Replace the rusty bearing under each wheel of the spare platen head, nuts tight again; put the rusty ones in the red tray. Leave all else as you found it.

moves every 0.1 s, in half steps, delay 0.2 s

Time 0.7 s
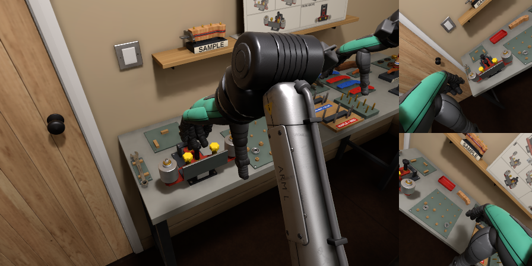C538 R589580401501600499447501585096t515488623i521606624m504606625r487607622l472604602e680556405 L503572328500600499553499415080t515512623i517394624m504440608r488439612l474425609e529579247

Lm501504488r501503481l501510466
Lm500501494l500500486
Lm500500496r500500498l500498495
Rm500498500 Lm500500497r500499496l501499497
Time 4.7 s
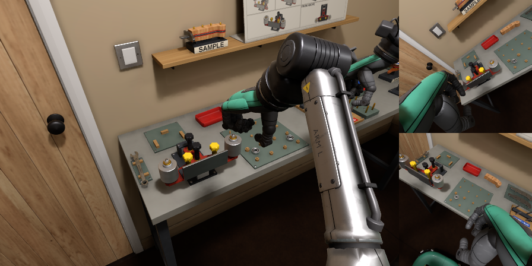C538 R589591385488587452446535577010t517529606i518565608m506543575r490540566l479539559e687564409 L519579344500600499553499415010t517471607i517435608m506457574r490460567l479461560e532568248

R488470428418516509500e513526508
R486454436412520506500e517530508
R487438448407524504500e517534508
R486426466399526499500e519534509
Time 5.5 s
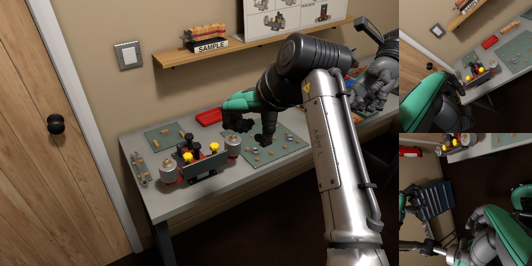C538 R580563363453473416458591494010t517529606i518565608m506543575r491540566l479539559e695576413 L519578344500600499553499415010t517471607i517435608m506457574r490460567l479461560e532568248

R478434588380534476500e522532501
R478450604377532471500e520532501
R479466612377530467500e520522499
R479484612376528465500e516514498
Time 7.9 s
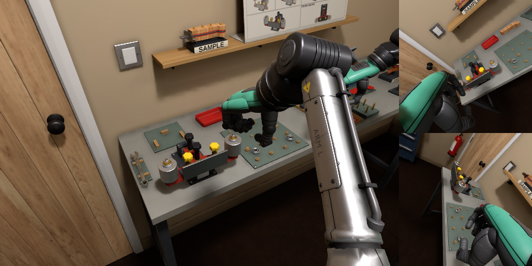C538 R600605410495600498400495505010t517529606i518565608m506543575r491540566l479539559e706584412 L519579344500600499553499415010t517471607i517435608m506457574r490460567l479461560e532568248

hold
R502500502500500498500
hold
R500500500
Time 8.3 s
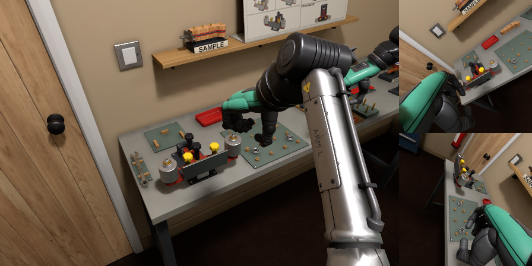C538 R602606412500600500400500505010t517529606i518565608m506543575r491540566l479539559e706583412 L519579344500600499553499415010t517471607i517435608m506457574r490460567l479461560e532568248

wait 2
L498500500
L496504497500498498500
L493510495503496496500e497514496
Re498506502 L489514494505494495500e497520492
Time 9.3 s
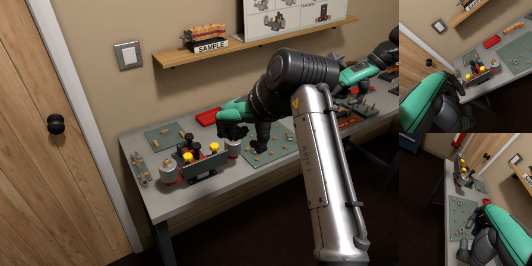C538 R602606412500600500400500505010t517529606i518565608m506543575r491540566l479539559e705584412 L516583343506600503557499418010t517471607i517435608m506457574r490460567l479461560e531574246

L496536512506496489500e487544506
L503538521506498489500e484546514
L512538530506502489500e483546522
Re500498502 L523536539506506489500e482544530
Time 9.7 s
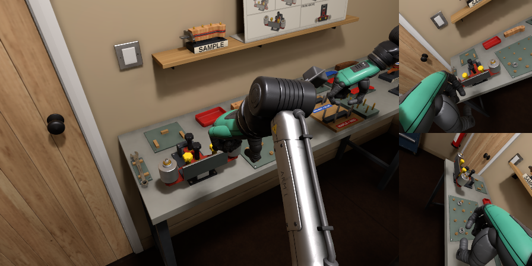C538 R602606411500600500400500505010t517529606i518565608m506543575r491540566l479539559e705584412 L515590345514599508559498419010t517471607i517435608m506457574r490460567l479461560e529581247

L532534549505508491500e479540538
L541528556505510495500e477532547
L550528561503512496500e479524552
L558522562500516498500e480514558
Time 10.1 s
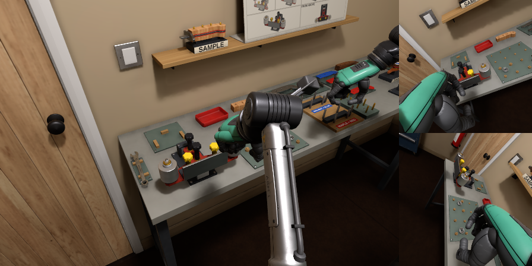C538 R602606411500600500400500505010t517529606i518565608m506543575r491540566l479539559e705584412 L522598356522597511554497416010t517471607i517435608m506457574r490460567l479461560e524592256

L564516561500516502500e484502562
L567514557499516508500e486492561
L568512551497516510500e488484559
L565510545496514512500e491478553
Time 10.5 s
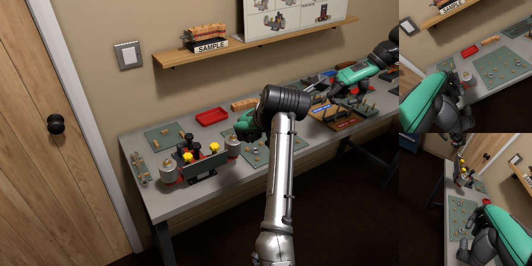C538 R602606412500600500400500505010t517529606i518565608m506543575r491540566l479539559e705584412 L534602368522597508545497411010t517471607i517435608m506457574r490460567l479461560e520594266

L557508540496514514500e495472552
L552508533496512516500e496472544
L543506526498510516500e501468538
L536508519498508514500e502470529
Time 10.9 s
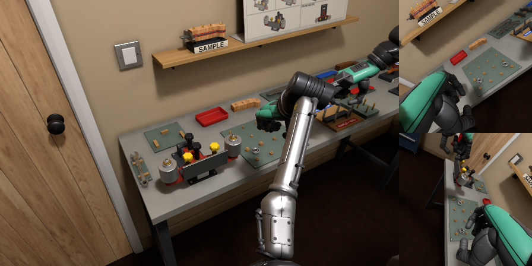C538 R602606412500600500400500505010t517529606i518565608m506543575r491540566l479539559e705584412 L548604378512599503535499406010t517471607i517435608m506457574r490460567l479461560e518588280

L528506514498506512500e503476525
L521506509497504510500e503478521
L513502506497504508500e504482517
L508500503499502506500e501490506
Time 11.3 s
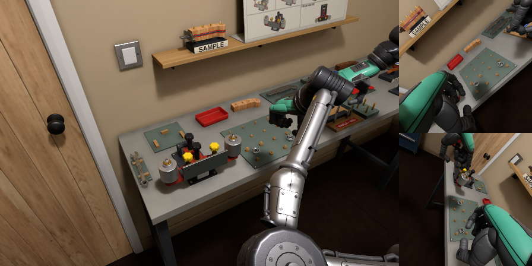C538 R602606412500600500400500505010t517529606i518565608m506543575r491540566l479539559e705584412 L554606381503600500530500405010t517471607i517435608m506457574r490460567l479461560e519582286

L504502501e501496504
hold
hold
hold
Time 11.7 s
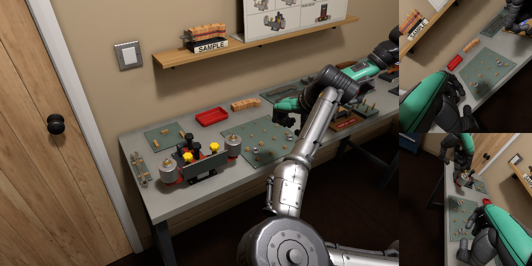C538 R602606412500600500400500505010t517529606i518565608m506543575r491540566l479539559e705584412 L555606382500600500529500404010t517471607i517435608m506457574r490460567l479461560e519581287

hold
B501503500
B504511499
B508521497
B511530496
B514539496
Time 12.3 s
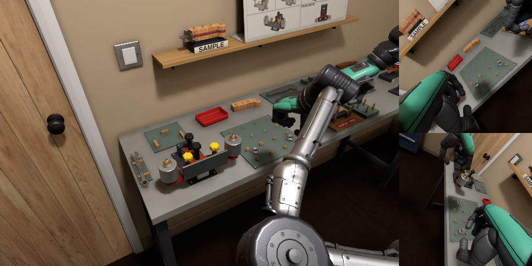C538 R600606411499600500400499506010t517529606i518565608m506543575r491540566l479539559e701584410 L553606381499600500529500404010t517471607i517435608m506457574r490460567l479461560e515581287

B517547495
B520553493
B522558493
R498500500 B523562493
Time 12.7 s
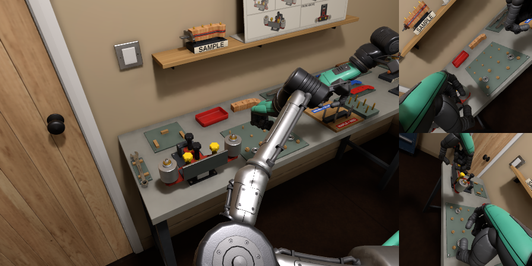C538 R582606408500600500400500507010t517529606i518565608m506543575r491540566l479539559e683584405 L535606379500600500528500404010t517471607i517435608m506457574r490460567l479461560e494581285

B524564492
B524564492
B524563493
B522560493
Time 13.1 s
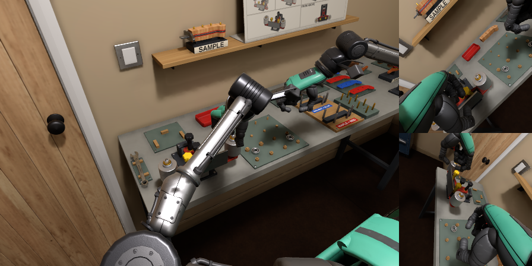C538 R560606404500600500400500509010t517529606i518565608m506543575r491540566l479539559e663584401 L512606376500600500526500403010t517471607i517435608m506457574r490460567l479461560e473581283

B521556493
L504498501 B519551494
B516544495
B513536496
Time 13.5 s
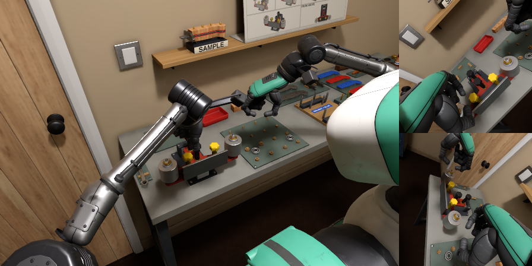C538 R532606400500600500401500511010t517529606i518565608m506543575r491540566l479539559e633584394 L483606373500600500523500403010t517471607i517435608m506457574r490460567l479461560e439581281

B510527497
B506517498
B503507499
hold
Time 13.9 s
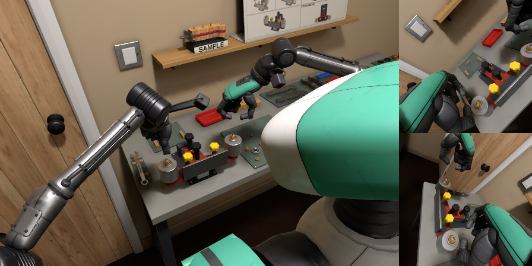C538 R518606398500600500401500513010t517529606i518565608m506543575r491540566l479539559e621584391 L468606372500600500522500402010t517471607i517435608m506457574r490460567l479461560e426581280

hold
hold
hold
hold
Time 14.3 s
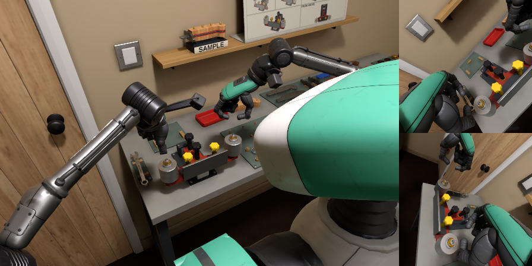C538 R518606399500600500401500513010t517529606i518565608m506543575r491540566l479539559e621584391 L469606372500600500522500402010t517471607i517435608m506457574r490460567l479461560e426581281

hold
hold
hold
hold
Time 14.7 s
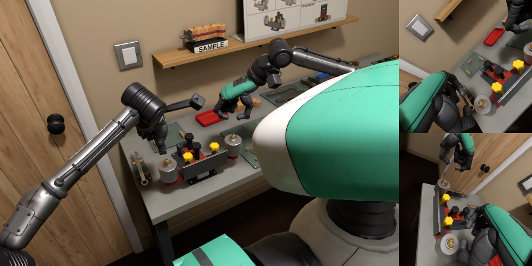C538 R517606399500600500401500513010t517529606i518565608m506543575r491540566l479539559e621584391 L468606372500600500522500402010t517471607i517435608m506457574r490460567l479461560e426581281

R500502500500514500500 L500504500500520500500
R500506500500530502500 L500508500502542500500
R502512500502548502500 L500512502502568500500
R504516499502562502500 L502516502504588501500
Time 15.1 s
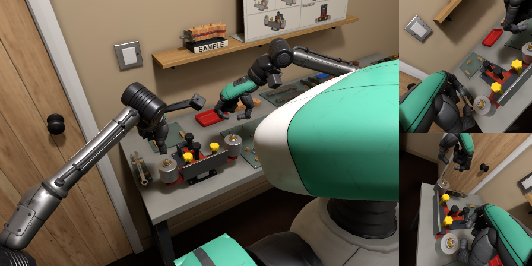C538 R518606399500600500401500516010t517529606i518565608m506543575r491540566l479539559e621584391 L469606372500600500517500401010t517471607i517435608m506457574r490460567l479461560e426581280

R502518500501572504500 L501518504504598499500
R502520500501576504500 L499518504504600499500e500520516
R502520500502578502500e464478509 L499518504504602499500
R502520500502578502500 L499520504502602498500
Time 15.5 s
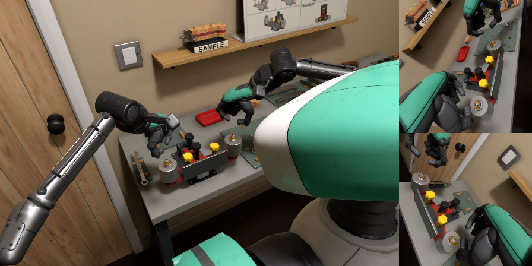C538 R518610399498600501417498556010t517529606i518565608m506543575r491540566l479539559e622582391 L469610373500600501458501409010t517471607i517435608m506457574r490460567l479461560e425587277

R502520500502578502500 L501520504503602496500
R502522500502578502500 L503520506503602496500
R500520500502576500500e424476508 L503520506502602498500
R500522498502570498500e432452499 L501520504500598500500
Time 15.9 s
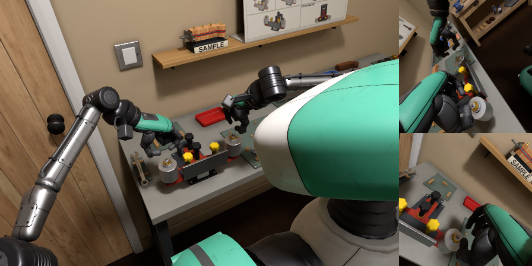C538 R519614399498600504461496592010t517529606i518565608m506543575r491540566l479539559e612579393 L469614374504600501408504462010t517471607i517435608m506457574r490460567l479461560e427591289

R502520498502558498500e445446491 L501518504500590500500
R502518500502546500500e457456488 L504516503500576500500e538486566
R502520500500528500500e473472492 L502522502500548500500e523484537
R500520500500512500500e486486496 L500524502500522502500e510492513
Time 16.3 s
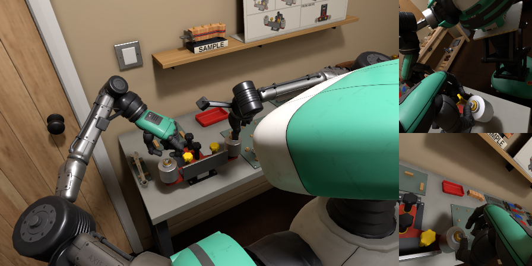C538 R519619399501600507515493599010t517529606i518565608m506543575r491540566l479539559e596569393 L470619375507600498408507538010t517471607i517435608m506457574r490460567l479461560e437592311

R500512498 L500516500
hold
hold
R500500500 L500500500500500500500
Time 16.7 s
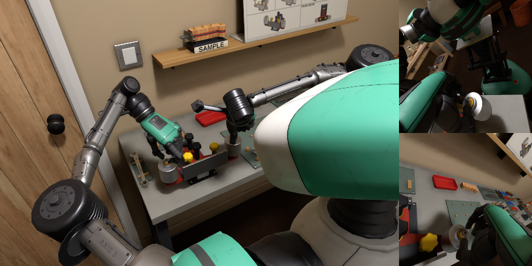C538 R519622399501600507524493597010t517529606i518565608m506543575r491540566l479539559e595567392 L470623375506600496415507553010t517471607i517435608m506457574r490460567l479461560e438591313

hold
R500500500500496500500 L500500500500502500500
R500502502500478500500e519482492 L498502500500508500500
R500506502500460498500t500503500i500497500 L498504502500514500500t500497500i500503500e507492509
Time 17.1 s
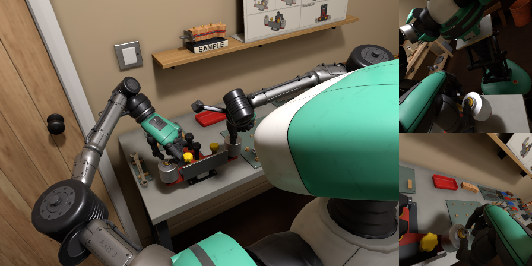C538 R519623399501600507523493597010t517529606i518565608m506543575r491540566l479539559e595568392 L470623375506600496416507553010t517471607i517435608m506457574r490460567l479461560e438591313

R502504502500468500500t500505500i500495500 Lt500495500i501505500
L500498500
Ri500495500 Li501505500
Ri500495500 Li500505500
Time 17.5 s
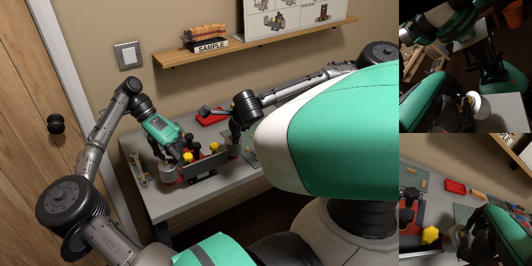C538 R520624400500600507503493600004t517533606i518561608m506543575r491540566l479539559e601566391 L470623375506600496419507558004t517467607i518439608m506457574r490460567l479461560e439590315

Rt500501500i500499500 Lt500499500i500505500
Rt500502500 L500500500t500498500i500500499
Rt500503500i500501499 Li500499499
Rt500499500i500499499 Lt500497498i501505498m500500499r500500499l500500499
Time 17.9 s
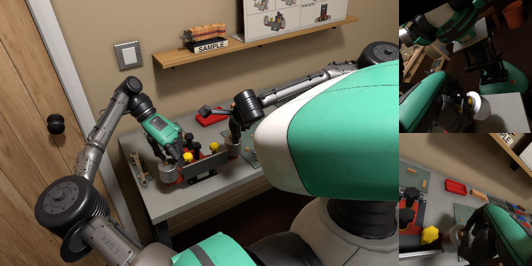C538 R519623400500600507503493600002t517535606i518560608m506543575r491540566l479539559e601566391 L469623375506600496419507558001t517466607i518442609m506457574r490460567l479461560e439590314

Rt501508495i502489494m500500498r500500499l500500499 Li501506498m500500498r500500498l500500498
Rt503518488i504480488m500500497r500500497l500500498 Lr500500497
Rt503522486i505478485m500500497l500500497 Lt501497498m500500498l500500498
Rt503523485i505477484m500500497r500500497 Lt501496497i501506497m500500498r500499498
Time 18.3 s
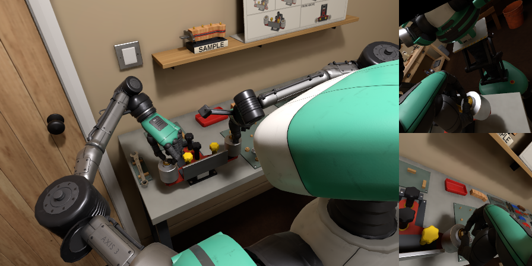C538 R519623400500600507503493600001t517536606i518559608m506544574r491540565l479539559e601566391 L469623375506600496419507558001t517465607i518442608m506457573r490460565l479461559e439590314

Rt503523483m500500497r499500497l501501497 Lt501495497
Rt503524483i505476483m500500497 Li501507497l500499499
R500504500t504524482i506476482m500500497r500500497l501501498 L498504500t500494497i501508497m500500499r500500499
R500506500t504525482i506475481m500500497l500500498 L498506502t501493496i502508496
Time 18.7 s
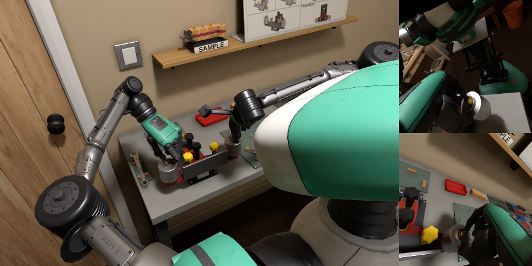C538 R519623400500600507504493600001t518536606i519559608m506544570r490540561l479540555e601566391 L469623375506600496419507558001t518466606i518442608m506457571r490459563l478461557e439590314

Rt504525481m500500497r500501497l500500498 Lt501492496i502509496m500500499l501500499
hold
Rt504526480i506474479m500500497r500501498l500501499
Lt501491495i501510495m500500499r500500499
R500506500500498498500
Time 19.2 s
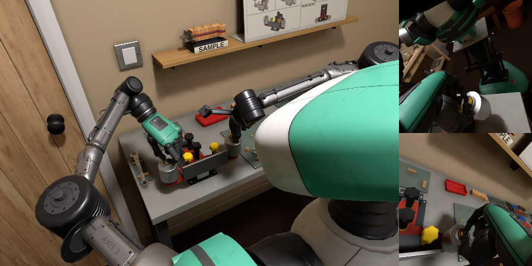C538 R519623400500600507503493600000t517536606i518559608m506544565r490541558l479540552e601566391 L470623375506600496419507558001t518466606i519442608m506457570r490459562l479460556e439590315

R500506500500488498500m500501499r499501499l500501499e510496497 L498506500500490500500t501489494i502511494l500500499
R500506502500478500500 L498506502500476500500
R498506502500468500500 L496506501500466500500t501488494i501512494m500500499
R498506502500460498500 L496504499500460500500i500513494r499499499
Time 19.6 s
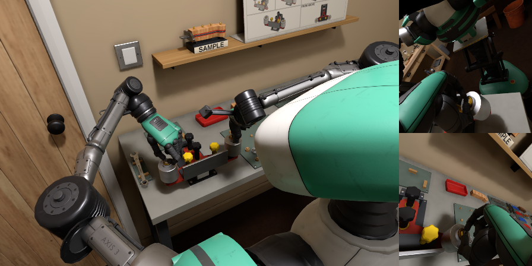C538 R520623400500600507500493600000t518536606i519559608m506544563r490542557l478541552e602565391 L470623375506600496417507556001t518466606i519442608m506457569r490459561l479460555e438590314

R498506502500452498500 L496504501500454498500t503487494i502514493
R498506502500448498500 L496506501498450498500e474500452
R498506502500444500500 L496506501498446500500t504486492i503515490m500499499r500500499
R498506502500446500500e554518489 L496506501498446500500
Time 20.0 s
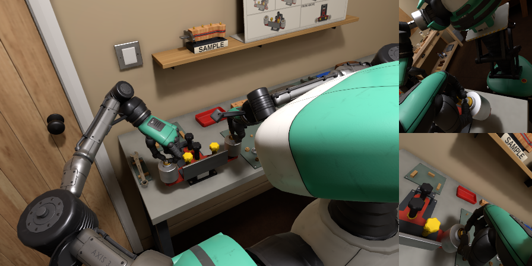C538 R520623400498600507468493595001t519536606i518559608m506545563r490542556l478542551e613569390 L469623375507600499404507526001t516465606i518442608m506457568r490459560l479460555e433591305

R498506500500464500500 L496506501500464498500t505484492i504516490l500499499
Lt505484491i502517489
hold
L498506500t506483490i504518489m500500499r500499499
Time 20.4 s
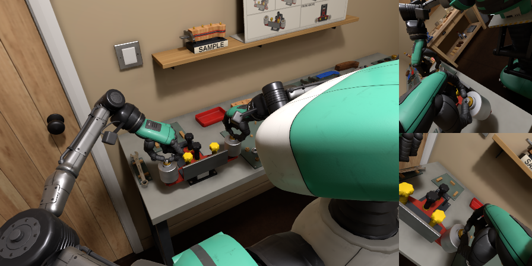C538 R519623400495600506443493582001t519536606i518559608m506545563r490542556l478542551e620571389 L469623375507600500400507498002t515466606i519442608m506456567r490459560l478460554e430591298

Rt502520486i505479486r500501499 Lt504486493i502514492
Rt500507496i501492496r500501500 Lt501495498i500505498m500501500r500501500
Rt500499500i500501500r500499500 Lt499501500i499500500m500500501r500501501
Rt500499500r500499500 Lt499502500i499499500
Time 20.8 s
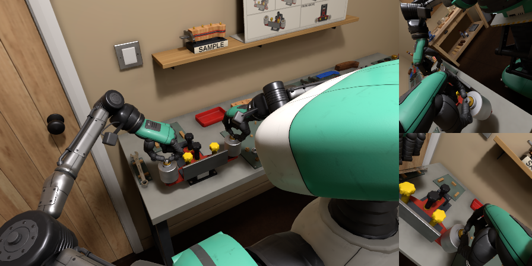C538 R519623400495600506442493581001t519536606i518559608m506545563r490543556l478542551e621571389 L469623376507600501400507497002t516466606i520442608m506456566r490458559l478459554e430591298

Rt500498500i500502500 Lt500503500i500498500
Rt500497500i500503500 Lt500503500i500497500
Rt500494501i499505500m500500502r500500502l500499501 Lt500504500i499494500m500500501r500500501l500500501
Rt500493502i499505500m500499506r500499504 Lt501502500i499494500m500501504r500500502l501502503
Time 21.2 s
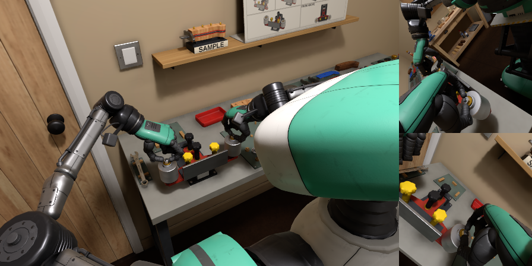C538 R519624400495600505441493581004t518535606i518561608m506545563r490542556l478542551e621571389 L469624375507600501400507496005t515468606i519440608m506456567r490459560l478459554e430591297

R500500500t499493502i499502500l501498505 Lt502501500m500501505r500499503l501501504
Rt499496500m500500506r500499506l501499503 Li500500499m500500505r500500503l501501503
R500500500502502500500t499500499m500500506l501498504 L500498500500492500500l500500502
R500498500500516500500t500502499i500499499r500500504l501499503 L498496498500454500500r500500502l500500502
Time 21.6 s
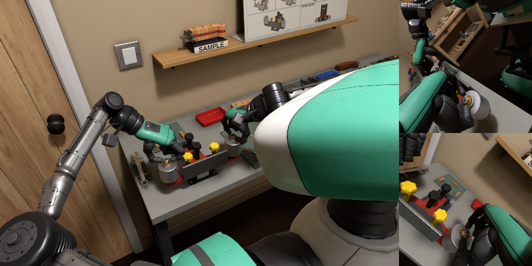C538 R519624400496600505441493581013t518527607i517566608m506544569r490541561l479540555e621571389 L469624375507600500400507496010t517471606i518434608m506457572r490459563l479460558e429591297

R500494498500528500500t500503500i500497500m500500503r500500503l500500504 L496496497498420500500t501498500i500502500m500500501r500501502
R498494498500520500500t500505500i501495500 L497496496500438498500t500496500i500504500r500501502
Ri501495500 L501498496502474498500t500496500i500504500
R500500502500502500500i501494500 Li500504500
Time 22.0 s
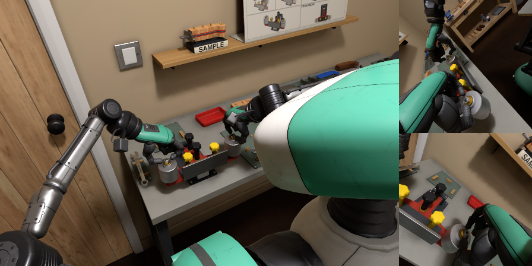C538 R519624400496600506452493587010t518529606i518564608m506543574r490540566l479539559e618570389 L468624375506600502408507461009t517470606i518436607m506456574r490460565l479460559e427591289

R502500502t500502500i500495500 L502500502t500498500i500504500
Rt500502500i499500500 Li500504500
Rt500503500 Li500505500
Rt500503498i501494497 Lt500502500i500501500
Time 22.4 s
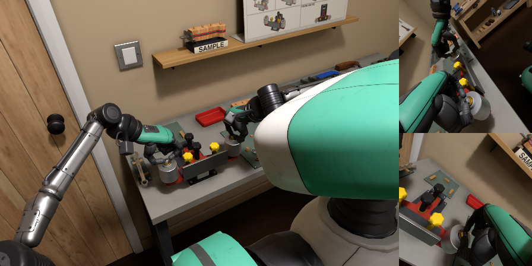C538 R519623401496600506453493588003t517533607i518558608m506544574r490540566l478539559e617570390 L469624375507600503411507456003t517466606i518440608m506456574r490460566l479460560e426591285

Rt502513492i504483490m500500497r500500497l501500498 Lt501498499i501503498m500500499r500500499l500500499
Rt502514491i504482489 Lt501497498i501504497m500500498r500500498
Rt502516491i504482489m500500497r500500497l501500497 Li501504498l500500498
Rt502517490i504481488m500500497r500500497 Lt500497499m500500498
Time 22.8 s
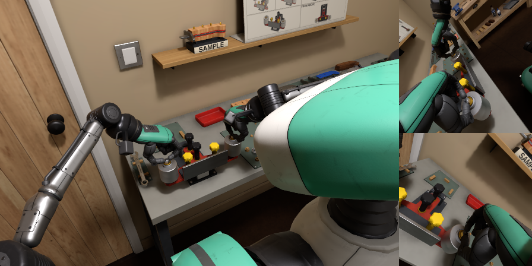C538 R519623400496600506453493588002t517534606i518558608m506544572r490540564l479539558e617570390 L469624375507600504411508456002t518466606i519442607m506456573r490460565l478460559e426591285

Rm500500497r500500497l500500498 Lt500496499i500505498r500499499
Rt502518489i504480487m500500497r500500497l500500498 Lr500499499l501500499
Lt500495498i501507497m500500499r500499499
R501504496t502519488i504480486m500500497r500501498l500501498 L498504500t501494497r500500499
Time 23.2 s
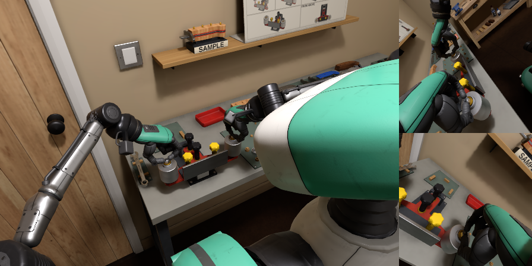C538 R519623401496600506453493588002t518534607i519558609m506544568r490540560l479539555e617570390 L469623375507600504410507456001t517465606i518442608m507456571r490459563l479460557e426591285

R501508496t502520487i504479485 L498506500t501493497i502508496m500500499r500500499l500500499
Lm500500499
Rt503520486i505478484m500501499r500501499l500501499
Lt500492496i501510495m500500499r500500499
Rt503521486i505477483r500501499 Lt500491496l500500499
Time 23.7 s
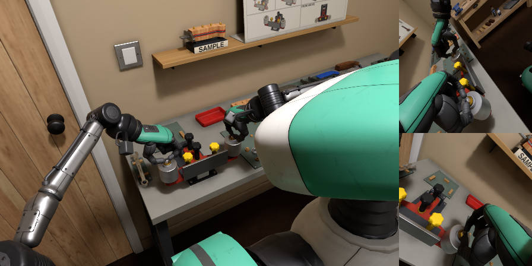C538 R519623400496600507454492588002t518535606i519558609m506544565r490541559l478541553e617570390 L469623376507600504411508456001t518465606i519442608m507456570r490459562l479460556e426591286

R500508498498498498500 L500506498498498502500
R500508498500488498500t503523485i506476482 L498506500498488500500t501490495i502511494m500500499
R500508498500476500500 L498506500500478500500
R500508498500466500500t503524484i506476481m500500499r499501499l500500499 L498506500500468500500t502488494i503513493r500499499e494492467
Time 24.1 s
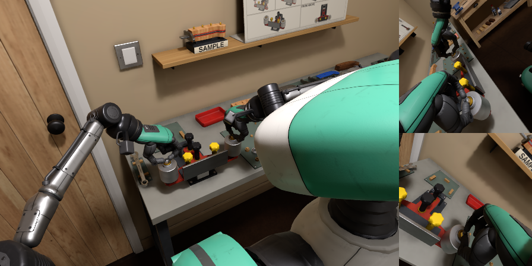C538 R519623401496600507450493587002t518534606i518558609m506545565r490542558l478541552e617570390 L469624375506600503412507453001t517465606i518442608m507456569r490459562l478460555e426591285

R500508498500460498500 L498506500500460500500
R498508498500454498500t502524483i506475480 L496506497500454500500
R498508498500448498500e536512489 L498506498500450498500t503487493i501514492m500500499l500499499
R498508498500444498500t502525482i506474479m500500499r500500499 L498506498498446498500
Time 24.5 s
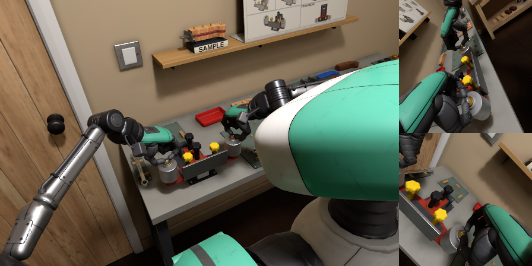C538 R519623401495600505429493570002t519534606i518558609m506545564r490543557l478541552e624574388 L468623375505600505428507431001t516465606i521442608m507456568r490459561l479460555e425589278

R498508498500446498500 L498506498498448498500t503485492i501515491r499500499
R498508498500466500500 L498506498500466500500
L500506498500486500500
L500506498t504484491i503517490m500500499r500500499l501500499
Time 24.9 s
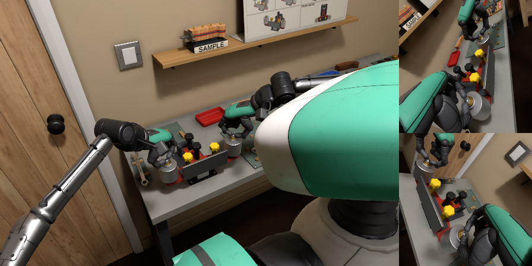C538 R519623401494600503410493543002t518535606i519558609m507545563r490543556l478541551e628575387 L468623375503600506454507412001t516465606i519442608m507456568r490459560l478459554e425588274

hold
R500508498498492500500 L500506498500494500500t504482490i503518489
R500508498498464498500 L500506498498464500500
R498506498501432496500 L501506496496432499500t504481489i504518488m500499499r500499499
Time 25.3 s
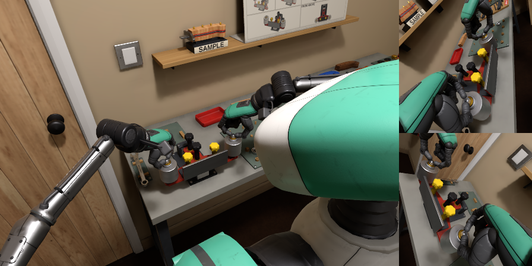C538 R519623401493600503409493540002t518535606i519558609m507545563r490543556l478541551e629576386 L468623375503600507457507410001t517465606i518442608m507456567r490459559l479459554e425588273

R498506498501414496500 L501506496496414499500e502482514
R498506498501404496500e463536523 L503506496496406499500i504520487
R498506498501400496500 L503504496496400499500t503480488m500500499l500500499
R498506498501396496500 L503504496496396497500
